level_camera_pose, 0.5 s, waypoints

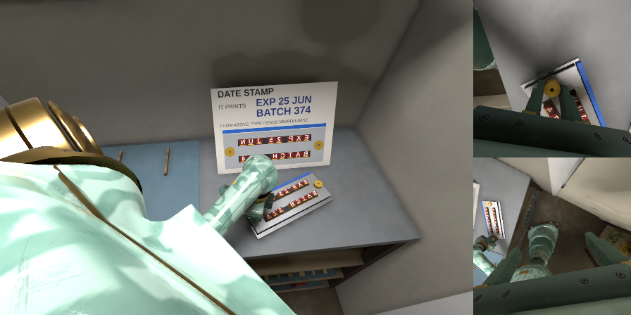R 456 133 26, 2 100 2, 69 0 -73, 110. L 53 649 311, 0 100 -1, 22 1 98, 26. Base. Head 46 51. Camera 700, 0 77 63, 100 0 0
R614533257502600502569500427110 L513662328500600499522501598026 B500500500 E500500

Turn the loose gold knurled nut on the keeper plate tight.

L513662328499600500597501526000
